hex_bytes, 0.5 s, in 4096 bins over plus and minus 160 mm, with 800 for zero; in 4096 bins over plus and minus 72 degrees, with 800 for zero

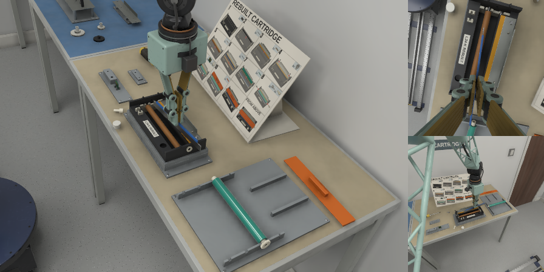R -16 695 861, 2 100 -1, 81 -1 59, 3. Base. Camera 818, 6 66 75, 100 -8 0

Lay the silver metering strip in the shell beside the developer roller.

AC377C8908048027E7FFF800800800
